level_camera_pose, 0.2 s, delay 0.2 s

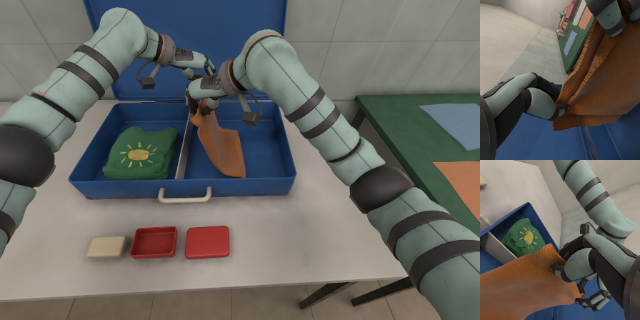R -84 284 397, -20 91 37, -96 -25 10, 2, tips 14 34 103, 18 50 105, 3 47 105. L -93 286 530, 17 90 41, -95 26 -17, 1, tips 14 -36 103, 18 -50 105, 3 -50 104. Base. Head -3 36. Camera 507, 1 75 66, 100 -1 0
R479571349480591537404475510002t500500500i500500500m500500500 L477572383517590541405526483001t500500500i500500500m500500500 B500500500 E500500

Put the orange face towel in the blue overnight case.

R474576349482591537403476511000t501515494i499486494m501494497 L472577382515590541405524482000t500487494i499513495m501505498
